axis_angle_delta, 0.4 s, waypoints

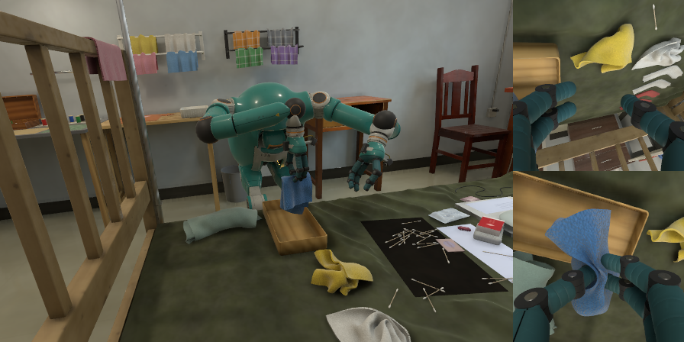R 547 -40 244, 1 0 -100, 97 24 1, 3, tips 0 -10 145, 12 10 146, -12 10 146. L 678 130 233, 32 -53 -79, 94 11 31, 45, tips 0 31 146, 12 -30 147, -12 -30 146. Base. Camera 1448 -365 597, -93 19 -32, 22 97 -6

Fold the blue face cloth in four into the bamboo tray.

right position: 3.0 0.3 5.1; rotation: 0.00 0.02 1.00 7.0; gripper: 0.0; thumb: 0.0 0.4 -0.1; index: 0.0 -0.5 -0.2; middle: 0.0 -0.4 -0.2
left position: 0.0 0.0 -0.1; thumb: 0.0 0.0 0.0; index: 0.0 0.0 0.0; middle: 0.0 0.0 0.0
